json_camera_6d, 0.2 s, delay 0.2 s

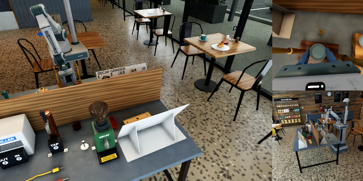R -542 -51 1466, 29 94 18, -83 34 -44, 54. Base. Camera 949, -1 -81 -58
{"arm": {"position": [-0.542, -0.051, 1.466], "rotation": [0.476, 0.024, -0.879, -0.832, 0.337, -0.441], "gripper": 0.054}, "base": [0.000, 0.000, 0.000]}

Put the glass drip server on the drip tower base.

{"arm": {"position": [-0.544, -0.046, 1.478], "rotation": [0.476, 0.024, -0.879, -0.832, 0.337, -0.441], "gripper": 0.044}, "base": [0.000, 0.000, 0.000]}
